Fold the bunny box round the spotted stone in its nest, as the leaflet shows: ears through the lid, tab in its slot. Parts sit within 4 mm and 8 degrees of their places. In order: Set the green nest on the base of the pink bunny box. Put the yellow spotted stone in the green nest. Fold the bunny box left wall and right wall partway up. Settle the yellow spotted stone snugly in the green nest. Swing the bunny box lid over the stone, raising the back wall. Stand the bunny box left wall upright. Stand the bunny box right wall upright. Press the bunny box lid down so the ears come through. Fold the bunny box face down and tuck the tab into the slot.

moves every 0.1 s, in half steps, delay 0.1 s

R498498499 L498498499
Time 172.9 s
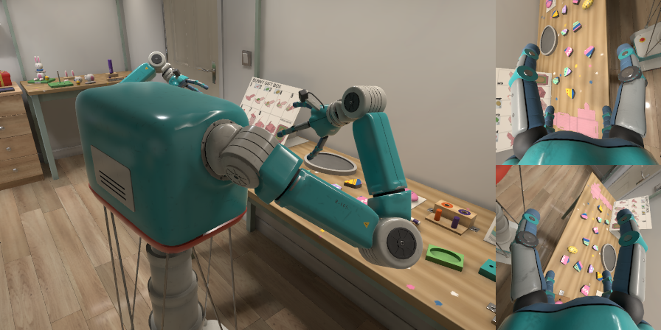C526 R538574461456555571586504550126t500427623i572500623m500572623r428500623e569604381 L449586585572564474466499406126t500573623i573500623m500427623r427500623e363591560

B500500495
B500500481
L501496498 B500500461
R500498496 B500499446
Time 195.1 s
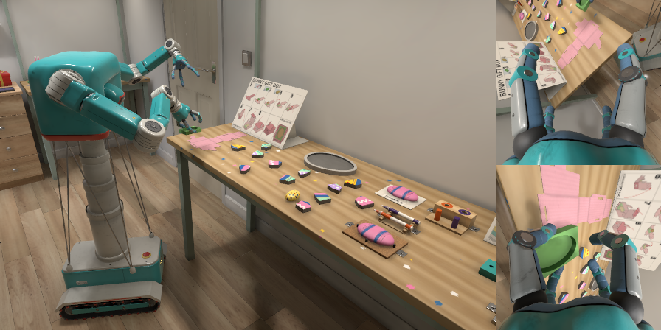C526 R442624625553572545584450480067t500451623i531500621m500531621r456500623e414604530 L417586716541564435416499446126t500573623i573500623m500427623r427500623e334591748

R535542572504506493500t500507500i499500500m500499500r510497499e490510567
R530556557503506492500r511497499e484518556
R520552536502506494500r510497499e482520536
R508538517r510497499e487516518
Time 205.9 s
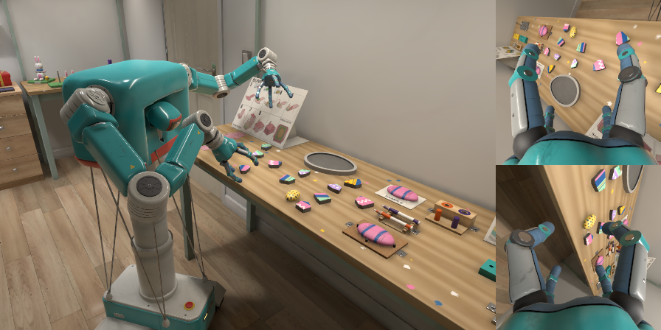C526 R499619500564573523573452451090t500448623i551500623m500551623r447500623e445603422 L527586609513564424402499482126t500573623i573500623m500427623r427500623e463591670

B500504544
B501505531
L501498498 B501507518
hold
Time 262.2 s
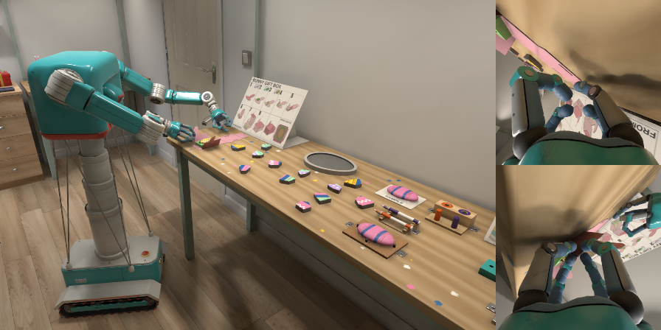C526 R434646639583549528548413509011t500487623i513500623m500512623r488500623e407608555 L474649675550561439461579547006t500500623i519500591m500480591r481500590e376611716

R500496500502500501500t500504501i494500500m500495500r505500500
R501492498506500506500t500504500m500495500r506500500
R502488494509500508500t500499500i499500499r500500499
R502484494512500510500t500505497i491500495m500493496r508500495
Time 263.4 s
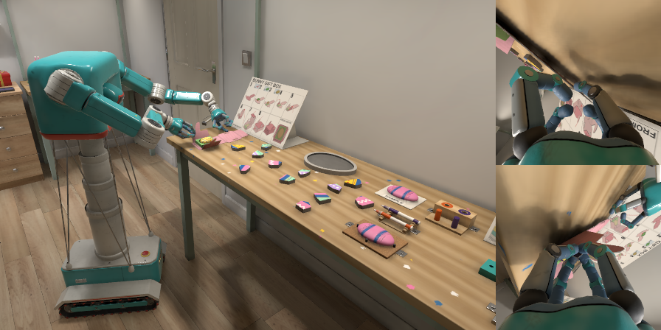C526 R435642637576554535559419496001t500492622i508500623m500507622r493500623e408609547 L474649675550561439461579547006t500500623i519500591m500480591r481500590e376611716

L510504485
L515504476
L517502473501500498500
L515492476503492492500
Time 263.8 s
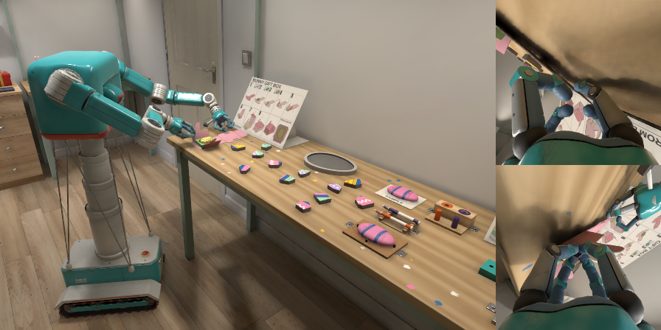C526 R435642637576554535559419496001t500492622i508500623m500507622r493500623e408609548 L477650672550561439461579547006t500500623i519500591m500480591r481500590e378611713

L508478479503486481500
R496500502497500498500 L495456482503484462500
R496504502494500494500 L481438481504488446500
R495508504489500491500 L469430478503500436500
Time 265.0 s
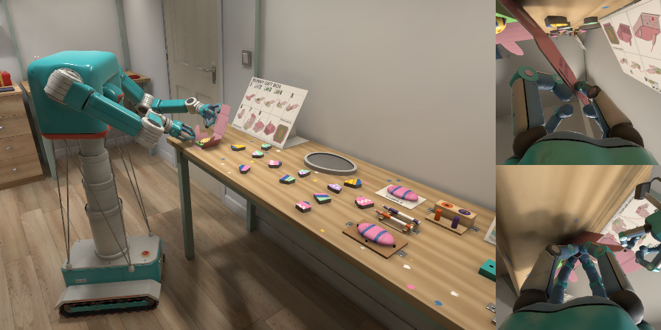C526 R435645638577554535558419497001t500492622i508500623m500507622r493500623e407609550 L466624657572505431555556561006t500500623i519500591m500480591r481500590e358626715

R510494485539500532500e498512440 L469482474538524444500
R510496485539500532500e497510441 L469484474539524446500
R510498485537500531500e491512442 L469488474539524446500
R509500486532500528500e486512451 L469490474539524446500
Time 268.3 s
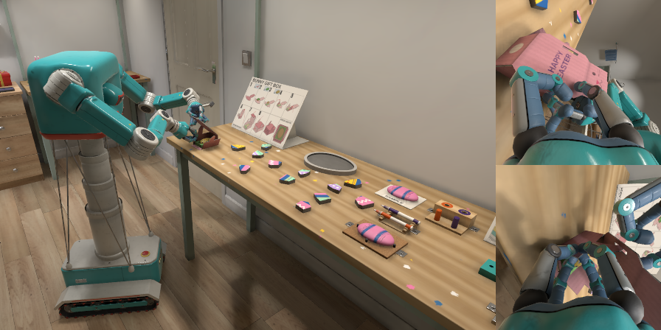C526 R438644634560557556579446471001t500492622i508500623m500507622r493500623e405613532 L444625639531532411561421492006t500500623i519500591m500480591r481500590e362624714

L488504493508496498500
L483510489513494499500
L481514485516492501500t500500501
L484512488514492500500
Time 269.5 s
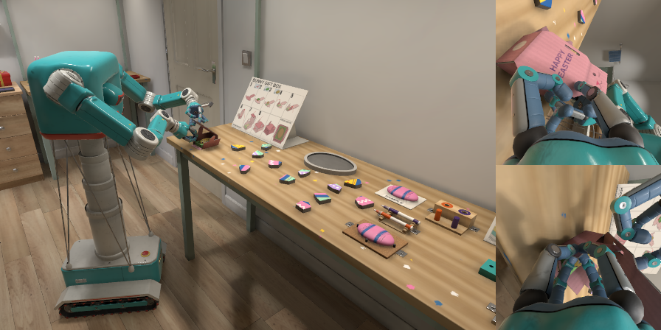C526 R438644634560557556579446471001t500492622i508500623m500507622r493500623e405613532 L444626639532535412561421491006t500500624i519500591m500480591r481500590e362623715

L509498508496502500500
hold
L500498500498500499500
hold
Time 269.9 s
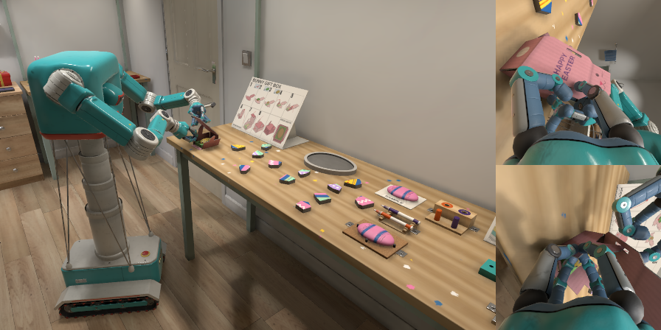C526 R438644634560557556579446471001t500492622i508500623m500507622r493500623e405613532 L446626641531532410561421493006t500500623i519500591m500480591r481500590e363623715

hold
Rt500508495i487500492m500486491r512500493
Rt500503499i495500498m500495498r504500498
Rt500499500i501500500m500501500r499500500
Rt500498500i502500500m500502500r498500500
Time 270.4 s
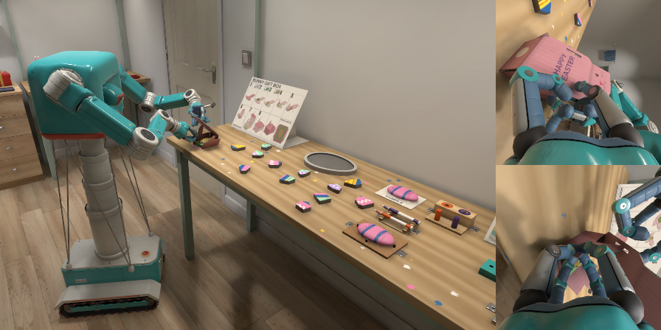C526 R438644634560557556579446471002t500492623i509500623m500507623r492500623e405613532 L446626640531531410561421493006t500500623i519500591m500480591r481500590e363623714

Rt500497500i503500500m500503500r497500500
Rt500496500i504500500m500504500r496500500
Rt500489500i511500499m500512500r488500500
Rt500490500i512500499m500510500
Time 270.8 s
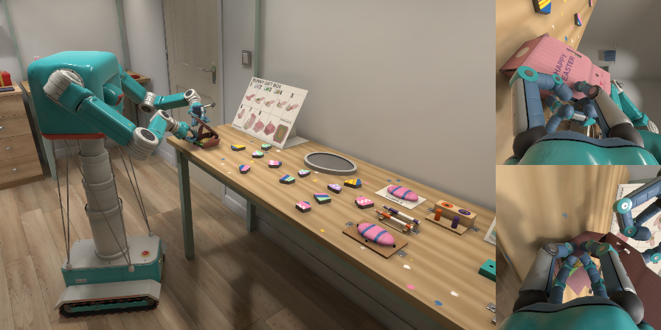C526 R438644634559558556579447471010t500488623i512500623m500511623r489500623e405613532 L446626640531531410561421493006t500500623i519500591m500480591r481500590e363623714

Rt500494500i508500499r492500500
Ri503500500
Ri500500501
Ri499500501
R498494499
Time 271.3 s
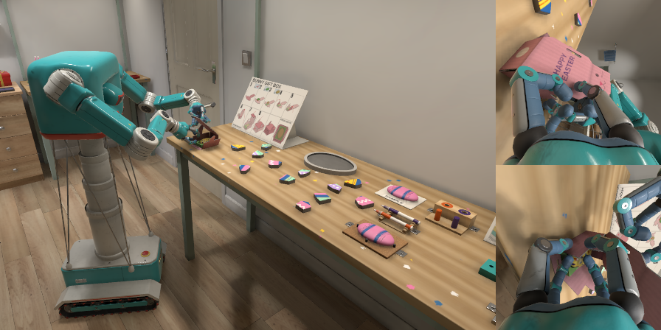C526 R438644634559558556579447471027t500480623i521500623m500520623r479500623e405613532 L446626641531531410561421493006t500500623i519500591m500480591r481500590e363623714

R492494495
R482496487
R473496471
R471494456503502502500e490504456
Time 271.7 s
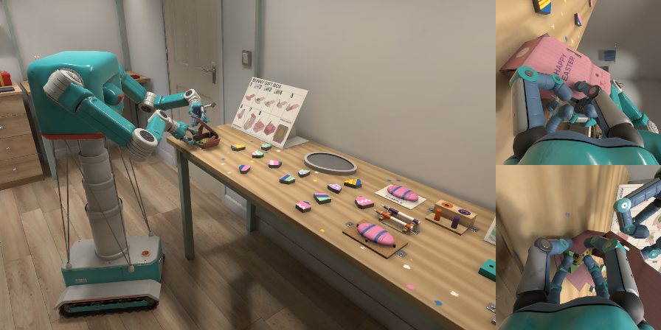C526 R435644632559557556579447471027t500480623i520500623m500520623r479500623e405614530 L446626641531531410561421493006t500500623i519500591m500480591r481500590e363623714

R488494440511504512500
R511496431517506522500
R534496432524510529500
R550496439526512530500e492474431
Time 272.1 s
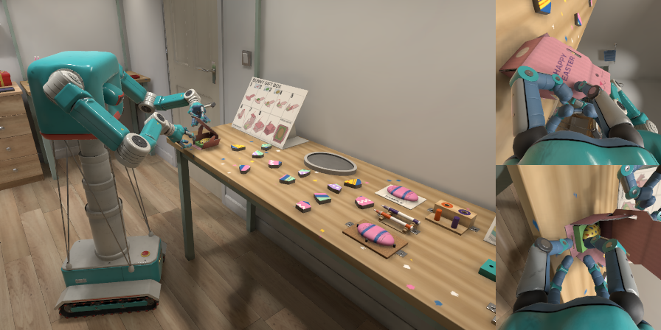C526 R435643619555559560584459463027t500480623i520500623m500520623r479500623e402614517 L446626640531531410561421493006t500500623i519500591m500480591r481500590e363624714

R552496452521510527500
R542494467516506520500
R524496484
R508496495503500502500
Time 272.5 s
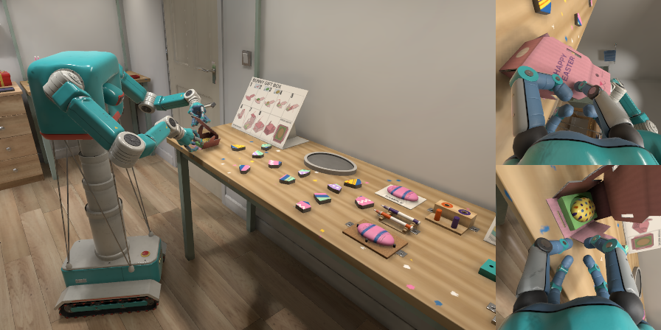C526 R445643610548559565586481453027t500480623i520500623m500520623r479500623e401608506 L446626641531531410561421493006t500500623i519500591m500480591r481500590e363624714

hold
R498498499
hold
R504502505
R511504512502498501500
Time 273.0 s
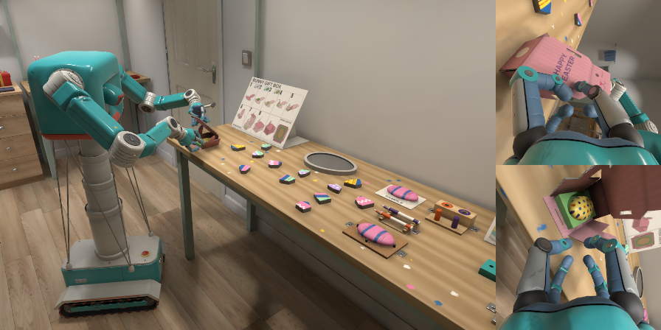C526 R445643610548559565587481454027t500480623i520500623m500520623r479500623e401608505 L446626640531531410561421493006t500500623i519500591m500480591r481500590e363624714

R518506516502496501500
R522506518502496501500
R519504519
R514502516
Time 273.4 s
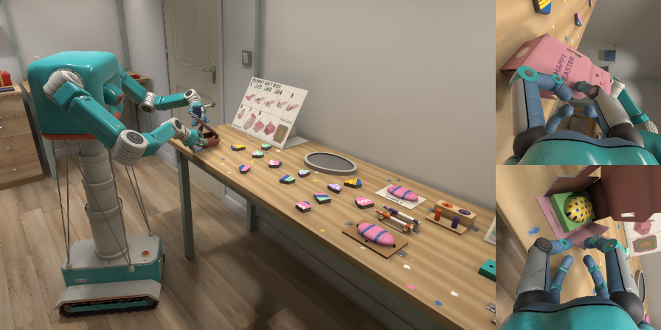C526 R449645613546558567588483455027t500480623i520500623m500520623r479500623e403607508 L446626640531531410561421493006t500500623i519500591m500480591r481500590e363624714

R509500513
R508500510
R504498505
hold
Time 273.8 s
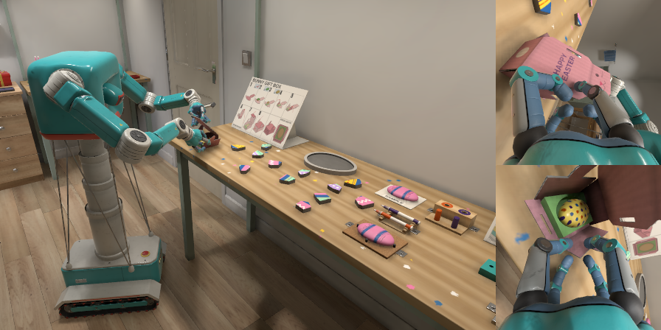C526 R452645616546558567588483455027t500480623i520500623m500520623r479500623e405607512 L446626641531531410561421493006t500500623i519500591m500480591r481500590e363624714

hold
hold
R497500501509508501500t500504501i495500500m500496501r504500501
R496502500516514501500
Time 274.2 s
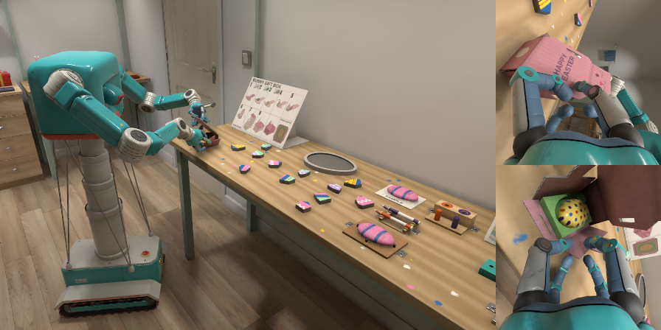C526 R452645616546558567588483455027t500480623i520500623m500520623r479500623e405607512 L446626641531531410561421493006t500500623i519500591m500480591r481500590e363624714

R494500498519516500500t500504500i494500500m500495500r505500500
R495498497517514499500t500506500i494500500m500493500r506500500
R496500500510508499500i494500500m500494500r506500500
Rt500505500i494500500m500494500r506500500
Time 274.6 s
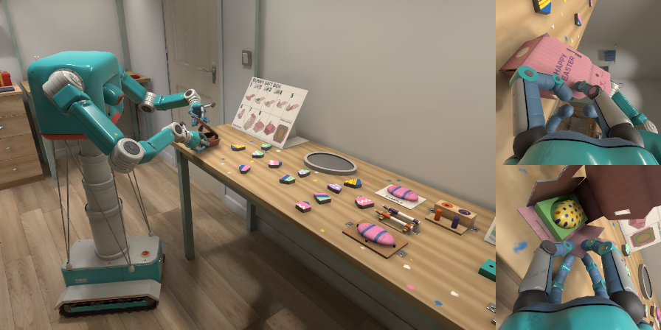C526 R451646616553549569582490444015t500486623i514500624m500514624r485500624e397616512 L446626640531531410561421493006t500500623i519500591m500480591r481500590e363624714

Rt500505499i494500499m500493499r506500499
Rt500505499i494500499m500493499r506500499
R496496502494500494500t500505500i499500499m500493499r501500499
R495494504488500490500t500504500i499500499m500499499e505498510
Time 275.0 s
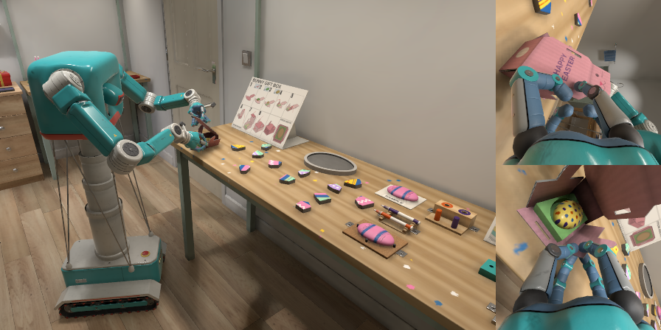C526 R451646616554549569582490444004t500492623i510500624m500509624r489500624e396618512 L446626640531531410561421493006t500500623i519500591m500480591r481500590e363624714

R492494509480500483500t500503498i491500496m500492495r508500496
R491494511473500478500t500507494i484500491m500485490r516500491
R489494510470500476500t500511492i479500488m500480487r520500488
R489494510471500475500i481500488r518500489e512498526
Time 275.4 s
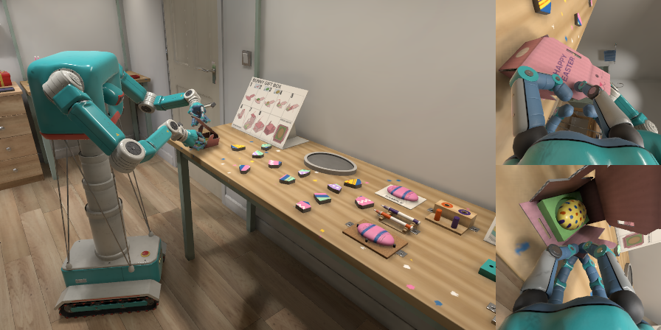C526 R450646618560552560579470447001t500493622i508500623m500507623r491500623e397618515 L446626641531531410561421493006t500500623i519500591m500480591r481500590e363623714

R491494511471500475500r517500490
R491496511472500477500
R492496509477500481500
R493496507484500485500
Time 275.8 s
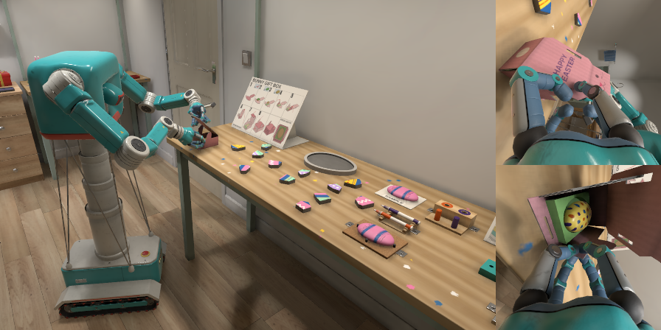C526 R448645620570552550571446456000t500493622i508500623m500507623r492500623e399618521 L446626641531531410561421493006t500500623i519500591m500480591r481500590e363623714

R496498502491502492500
R497498501
hold
hold
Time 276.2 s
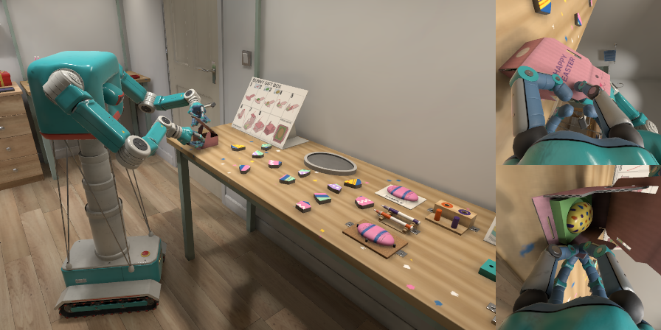C526 R448645620573551546568439459000t500493622i508500623m500507623r492500622e400618524 L446626641531531410561421493006t500500623i519500591m500480591r481500590e363623714

R497498501497500498500
R496498502493500496500
R496498502493500496500 L493498496504498500500
L488500493507498500500
L486500489507498500500
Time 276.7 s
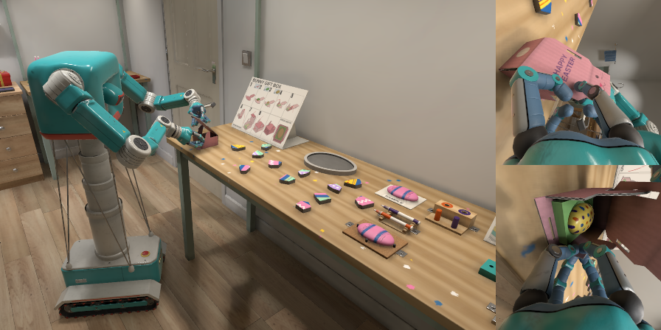C526 R448645620574551544567436461000t500493622i508500623m500507623r492500623e400618525 L445626640532532411561421493006t500500623i519500591m500480591r481500590e363623715

L486500489507498500500
L485500490507496500500
L486500491507496500500
Rm501482489r516500491 L492498495
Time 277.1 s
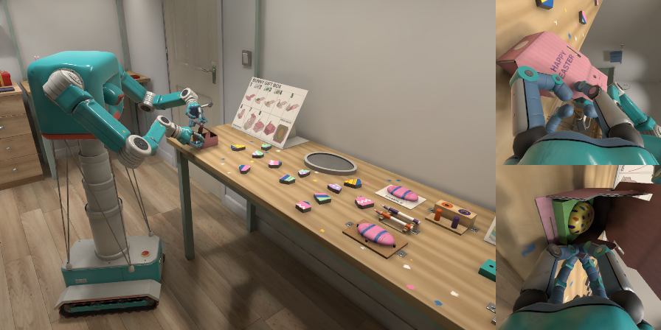C526 R448645620574551544567436461000t500493622i508500623m500507623r492500622e400618525 L443626638533537413561421490006t500500623i519500591m500480591r481500590e362623716

hold
Lt500500501
hold
L498498499
R501498498503500502500
R501496498507500504500
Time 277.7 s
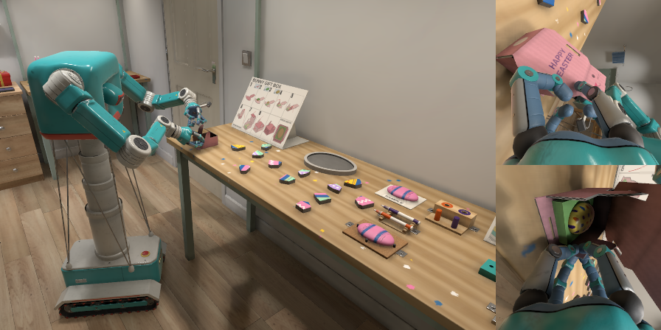C526 R448645620574551544567436461000t500493622i508500623m500507623r492500623e400618525 L442627637534539414561422489006t500500624i519500591m500480591r481500590e361623716

hold
hold
hold
Rm501482488 L497500498503500499500t500500499
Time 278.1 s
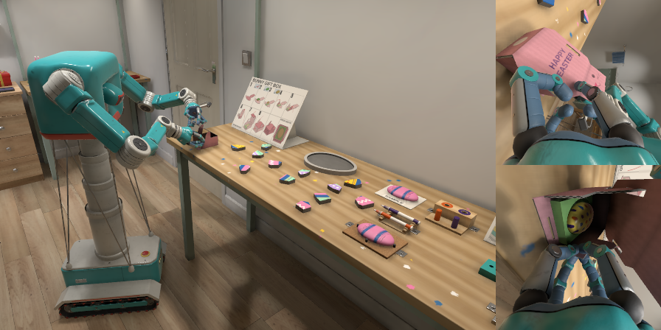C526 R448645620573551546568439459000t500493622i508500623m500507623r492500623e400618524 L442627637534539414561422489006t500500624i519500591m500480591r481500590e361623716

L494504498506498499500
Rm501482488 L492508497510498499500
Rm501482488 L490510496510496499500
Rm501482488 L492508495508496498500
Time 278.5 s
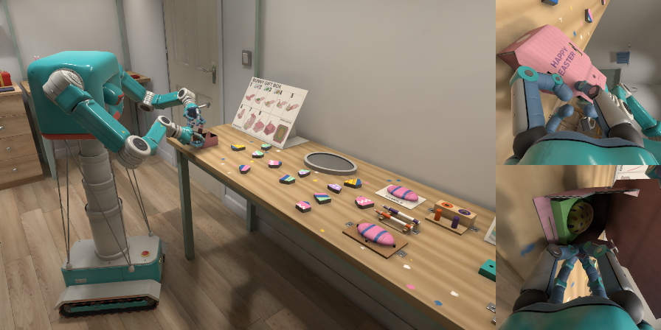C526 R448645620573551546568439460000t500493622i508500623m500507623r492500623e400618524 L441628637535543417561422485007t500501623i519500591m500480591r481500590e361623717

Rm501482488 L493506496506496499500t500499499
Rm501482488 L497502498
Rm501482488 Lt500498499
Rm502482488
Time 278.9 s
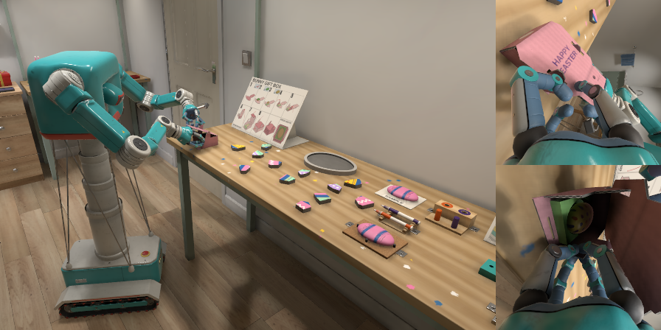C526 R448645620573551546568439460000t500493622i508500623m500507623r492500623e400618524 L440630636537545419561422484007t500501623i519500591m500480591r481500590e360623717

Rm502482488 Lt500498500
Rt500508495i486500491m501486491r512500493
Rt500503499i495500498m500495498r504500498
Rt500499500i501500500m500501500r499500500
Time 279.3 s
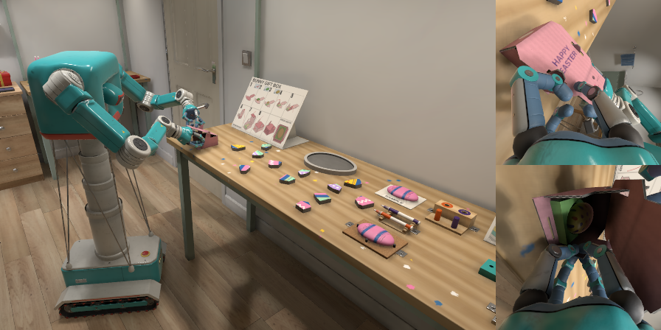C526 R448645620573551546568439460001t500493622i508500623m500507623r492500623e400618524 L440630636537545419561422484006t500500623i519500591m500480591r481500590e360623717

Rt500498500i502500500m500502500r498500500
Rt500497499i503500499m500503499r497500499
Rt500497499i503500499m500503499r497500499
Rt500497500i503500500m500503500r497500500
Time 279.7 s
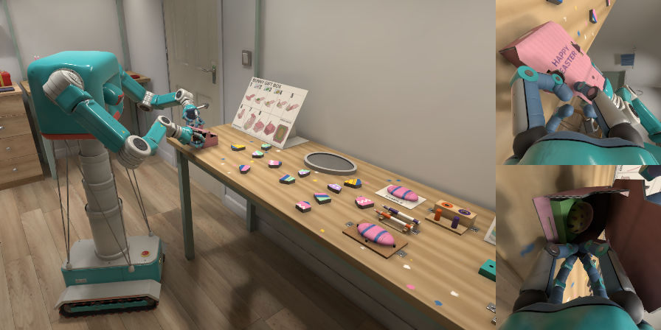C526 R448645620573551546568439459006t500490622i510500623m500510623r489500623e400618524 L440630636537545419561422484005t500499623i519500591m500480591r481500590e360623717

Rt500499500m500502500 Lt500500499
Rt500499501i502500501m500503501
R498496499i501500500m500502500
Rt500499501i501500500
R493496493 Lt500500501
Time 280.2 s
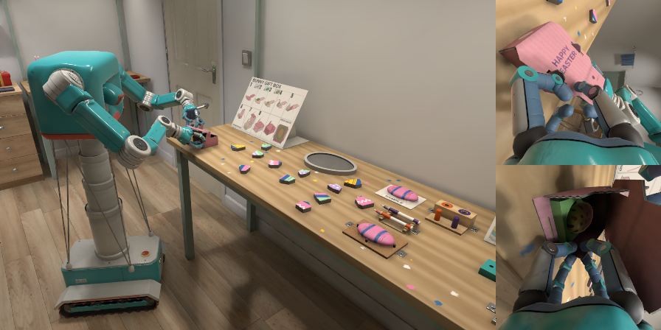C526 R448645620573551546568439459012t500488623i513500623m500513623r487500623e400618524 L440630636537545419561422484006t500500623i519500591m500480591r481500590e360623717

R482494487t500499500e498498485
R467492477t500499500e493500474 L497500501503498499500
R454488468e485506464 L496504500506498499500
R439478466499496502500e482504460 L493510496508496498500
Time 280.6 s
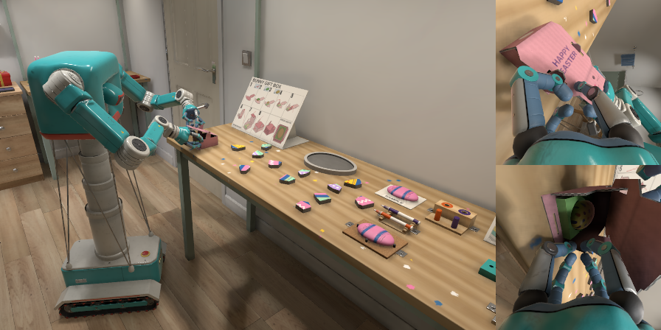C526 R444644617573551546568439459013t500487623i514500623m500514623r487500623e399618521 L440630636538546420561422484006t500500624i519500591m500480591r481500590e360623717

R432464469497492505500e490494463 L492514495511494498500
R442442487496490507500e511480483 L493512496509494496500t500500499
R456428505495488508500e529472507 L495508497508496495500
R474434514496490507500e533472519 L497502501508504491500
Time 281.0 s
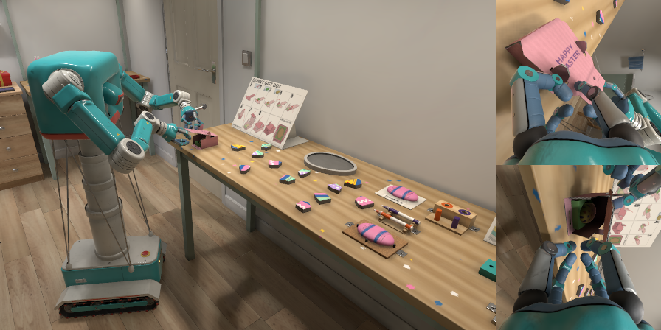C526 R431637612569554548572440464014t500486623i514500623m500514623r487500623e398617514 L439633635542550424560422481006t500500624i519500591m500480591r481500590e359623717

R488448516498494503500e528478520 L498496506510510485500
R494470510499496502500 L496492514511512483500
L489492517509510486500
L488494516504506493500
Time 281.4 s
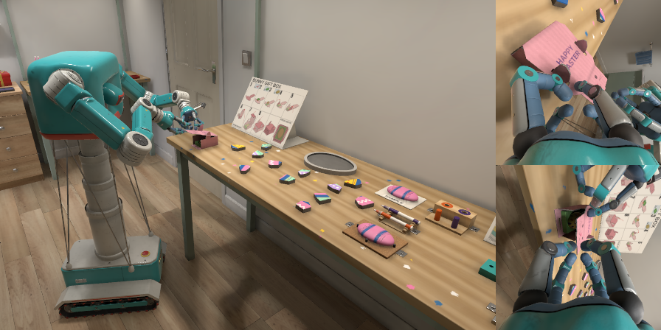C526 R427626614564557551575442469014t500486623i514500623m500514623r487500623e403612518 L438633637543552426551419473006t500500623i519500591m500480591r481500590e359622719

R500498500 L490496512
L493498507
hold
hold
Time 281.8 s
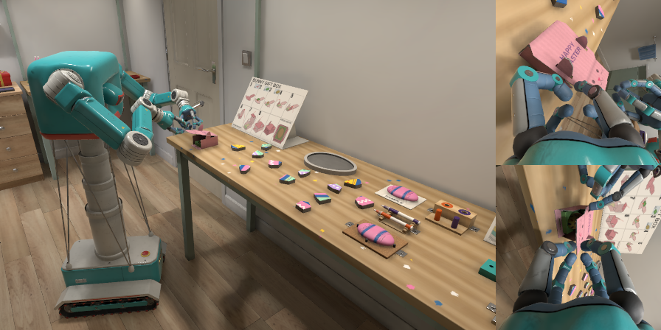C526 R427626614564557551576442470014t500486623i514500623m500514623r487500623e403612518 L436633640542552426548418470006t500500623i519500591m500480591r481500590e357621722

hold
Lm500506502
hold
hold
Lm500506502
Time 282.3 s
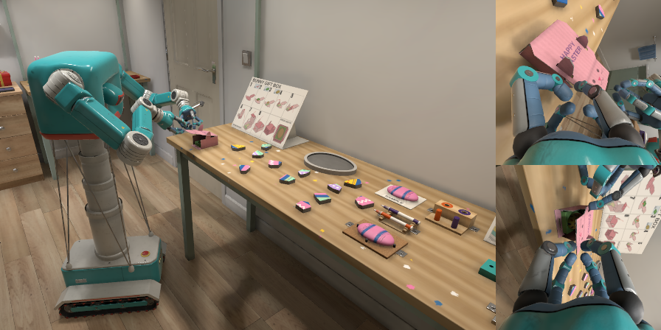C526 R427626614564557551576442470014t500486623i514500623m500514623r487500623e403612518 L436633640542552426548418470002t500500623i519500591m500485593r481500590e357621722

Lm500506501
Lm500505501
Lm500503503
hold
